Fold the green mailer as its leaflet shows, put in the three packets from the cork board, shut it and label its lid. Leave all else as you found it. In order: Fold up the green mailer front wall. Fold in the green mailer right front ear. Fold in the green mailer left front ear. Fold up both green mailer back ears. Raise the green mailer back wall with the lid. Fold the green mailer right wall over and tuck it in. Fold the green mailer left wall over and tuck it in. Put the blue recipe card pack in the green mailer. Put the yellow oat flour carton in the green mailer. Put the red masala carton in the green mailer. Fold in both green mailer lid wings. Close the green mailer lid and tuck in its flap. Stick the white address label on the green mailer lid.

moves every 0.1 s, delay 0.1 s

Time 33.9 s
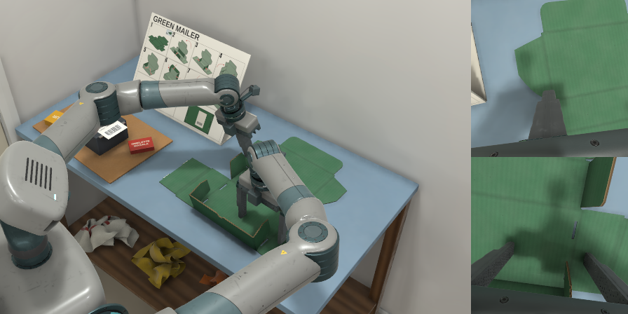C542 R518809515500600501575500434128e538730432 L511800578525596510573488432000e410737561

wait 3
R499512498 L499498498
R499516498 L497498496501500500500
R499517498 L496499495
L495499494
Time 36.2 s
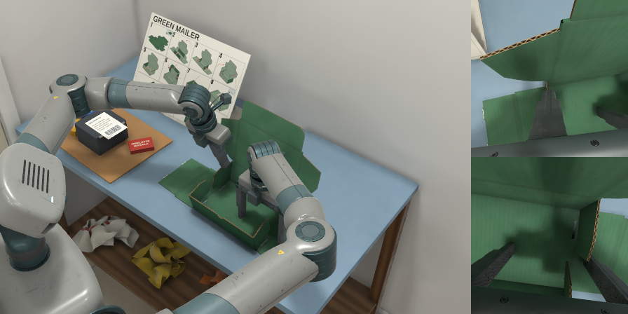C542 R518809514500600501575500434128e537730433 L493791558528595514572488432000e391734565

R516474465500501501500 L499511500
R527463457501500502500
R536463453501500502500e529478448
R541467455501500502500
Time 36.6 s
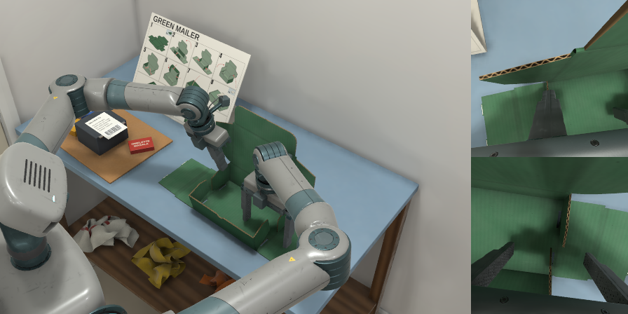C542 R523803505500600501575501434128e544726423 L492792557527595513572488432000e391735565

R544464469
R544466483500500501500
R540490493500500501500
R532522495500500501496
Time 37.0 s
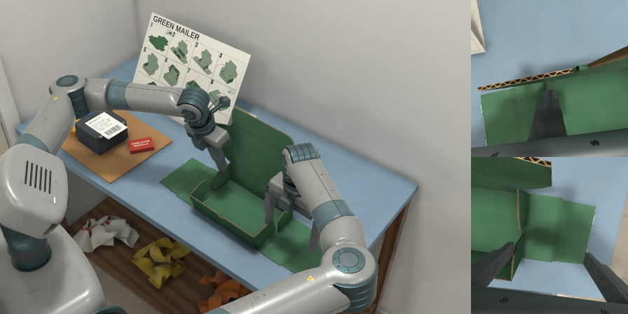C542 R537791494498600502575503434128e551720408 L492792557527595513572489432000e391735565

R521543496
R510546498e501526501
R503532499e500515501
R500516500
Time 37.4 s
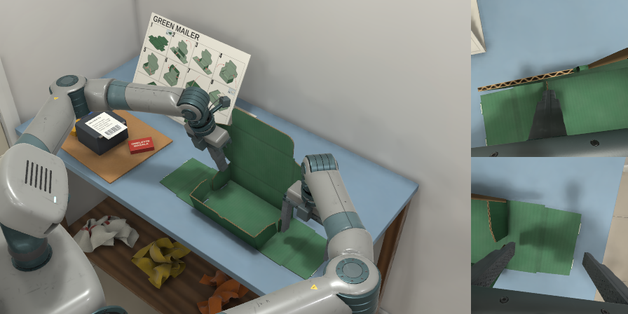C542 R546802492497600502575504434124e552727406 L492792557527595513572489432000e391735565

hold
hold
hold
hold
hold
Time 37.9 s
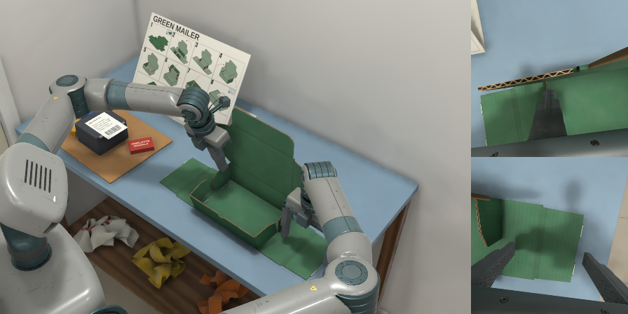C542 R546805493497600502575504434124e552728407 L492792557527595513572488432000e391735565

R500501500
R500501501
hold
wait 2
R501507501 L500513500
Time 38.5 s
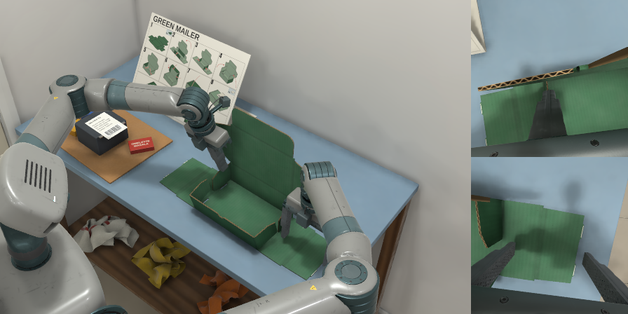C542 R546805493497600502575504434124e552728407 L492792557527595513572488432000e391735565

R502513502500499500500 L500518500
R502515503
R500512504 L500519500
R494507507
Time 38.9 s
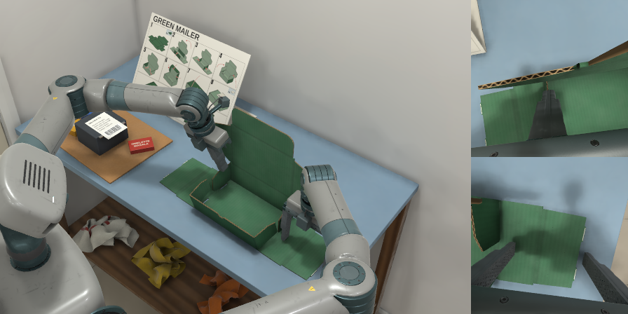C542 R546808493497600502575504434124e552730408 L492792557528595513572488432000e390735565

R490503510
R490501510
R493501507
R494498506
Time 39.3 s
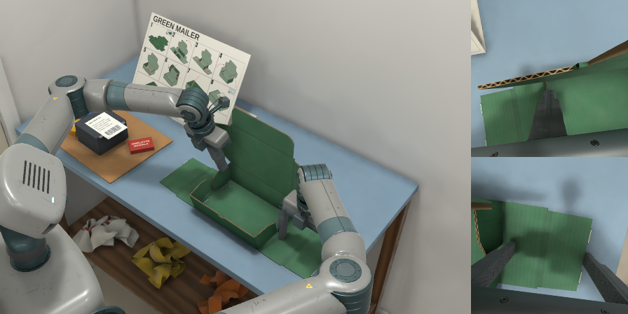C542 R545810495498600501575502434125e550731410 L492792557528595513572489432000e391735565

R494494506502499502500
R494488506505499505500
R494483506508499508500
R493480507511500512500
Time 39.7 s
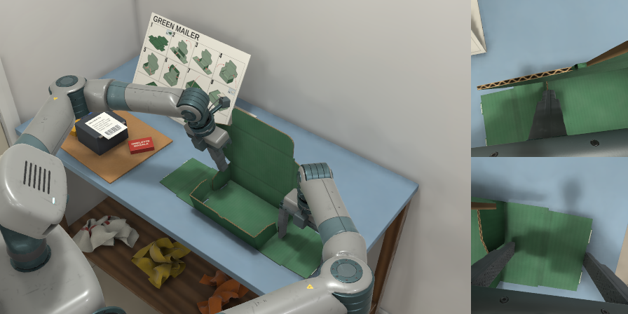C542 R545808495496600503575505434126e551730410 L492792557527595513572489432000e391735565

R492477507512500514500
R491475509513499515500
R489474510513499515500
R487475512513499514500e506504482
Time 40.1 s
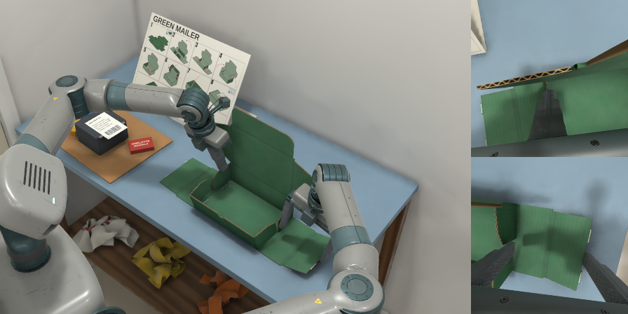C542 R544799496481597516573524436126e554731401 L492792557527595514572489432000e391735565

R484479515511499512500e503504488 Le500505500
R480485519506499506500
R475491523501499501500
R472499525498499497500
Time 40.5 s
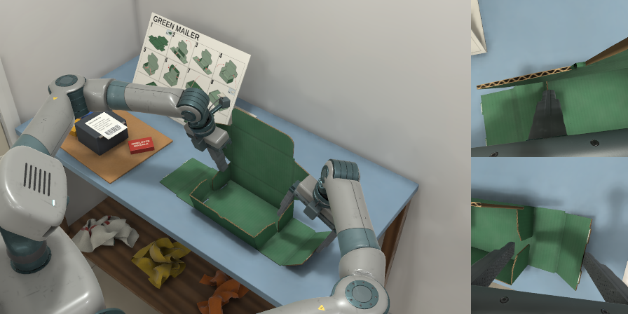C542 R541791498476595521571532437125e555730399 L492792557527595514572489432000e391735565

R471505526497499496500
R471509526498499498500
R475511523500499500500
R493508510504499502500
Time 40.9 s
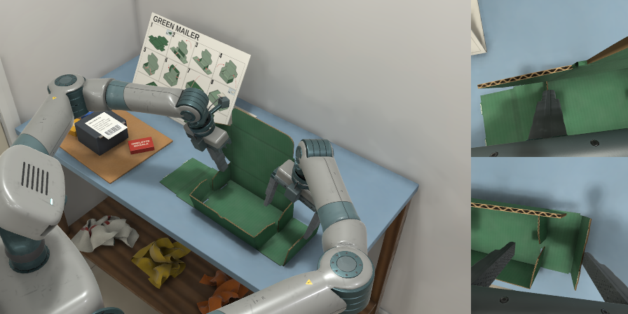C542 R533789505484598514573521435124e550724411 L492792557528595514572488432000e391735565

R514502495508499503483
R532496484511499504500e518507458
R539492481512499503468
R540494481511499501500
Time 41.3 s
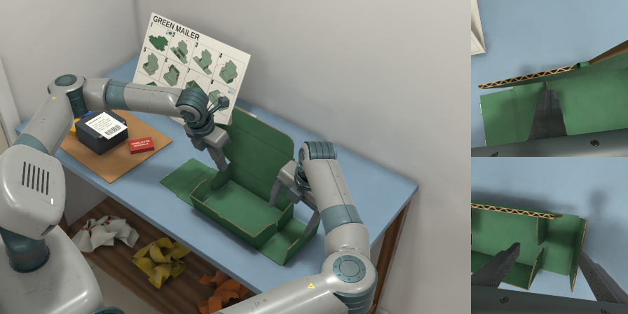C542 R537788504483597519573525437093e551725409 L492792557528595513572488432000e390735565

R539497480509499498478
R539503481507499497500
R541507481506500496477
R547515480507500495500
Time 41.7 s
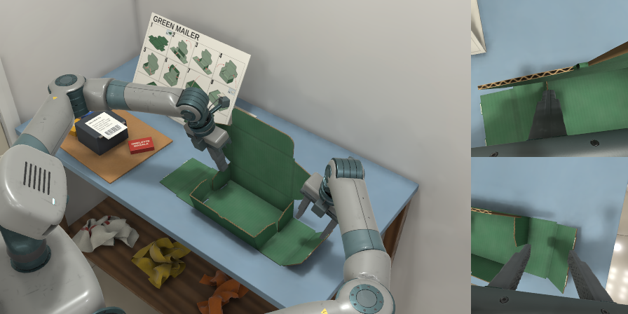C542 R552788496485594530575531441045e557728392 L492792557528595513572488432000e390734565

R552524479508500493467e507515467
R546538483507500494500
R534545488506500495500
R519537494
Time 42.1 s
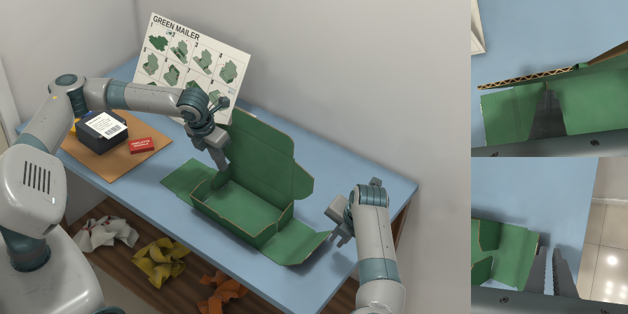C542 R567797491490592537577531444012e558732383 L492792557528595513572488432000e390734565

hold
hold
hold
hold
hold
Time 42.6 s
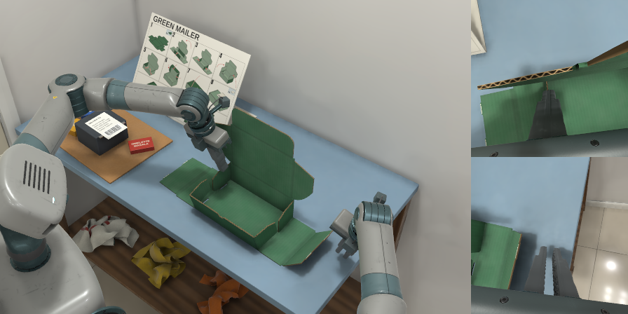C542 R570804489492592539577530444012e559738380 L492792557528595513572488432000e390734565

hold
R500501502
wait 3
R492504510500500499500
R484505518
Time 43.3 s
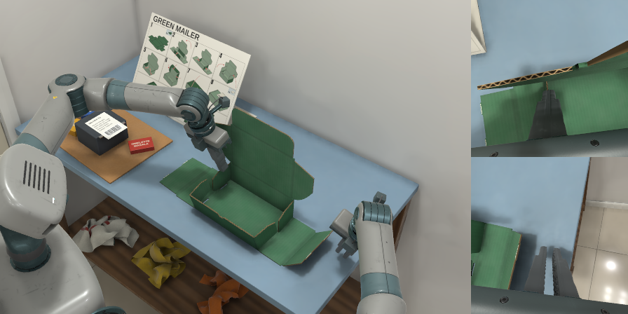C542 R570804490492592539577530444012e558738381 L492792557528595513572488432000e391734565

R481499521501499501500
R485490517502499502514
R488486513
R488487513503500500512e500492507
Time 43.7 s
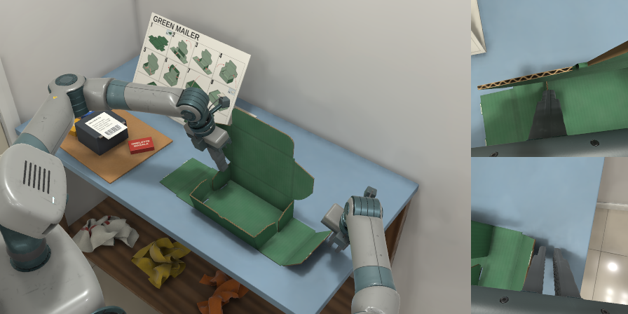C542 R565804495492591540577531445026e558738385 L492792557528595513572488432000e391734565

R487491513
R487493513502500499510
R489489512502500498500
R489483512502500498508 L500518500
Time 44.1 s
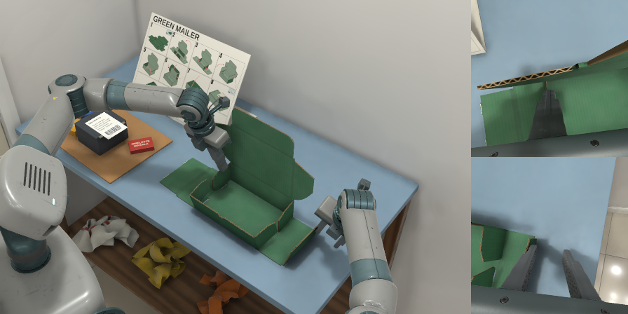C542 R561800499492590542577532446048e558736387 L492792557528595513572488432000e391735565

R484475516502500498500 L500516501
R477471521502500498506 L499514501
R470472527503500498500 L499511501
R467479530503500499505 L499509501
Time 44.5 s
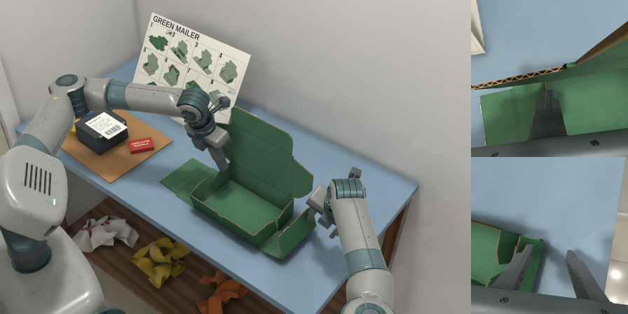C542 R556792504494589545578532447061e557732390 L492792556528595513572488432000e391735565

R465488531503499499500e493492528
R465495530502500498500
R467503528503500497500
R470510526504500497500 L499508501
